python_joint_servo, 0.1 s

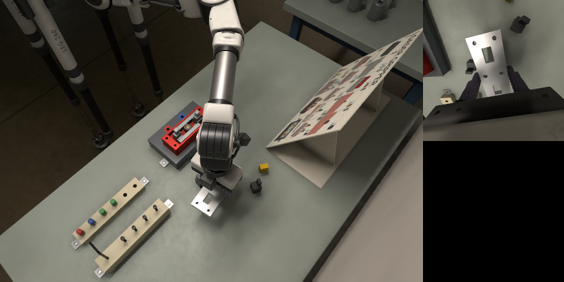R joints -22 99 99 78 80 83 26, 820 -168 85, 1 1 -100, 99 15 1, 58. Torso joints 667. Base. Camera 1019 -390 823, -35 36 -87, 74 67 -2
arm.servo_j([-0.388, 1.720, 1.726, 1.368, 1.403, 1.455, 0.461])
arm.gripper.move(0.058)
torso.move(0.667)
base.move(0.000, 0.000, 0.000)

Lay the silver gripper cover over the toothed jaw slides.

arm.servo_j([-0.524, 1.770, 1.688, 1.604, 1.377, 1.457, 0.406])
arm.gripper.move(0.048)
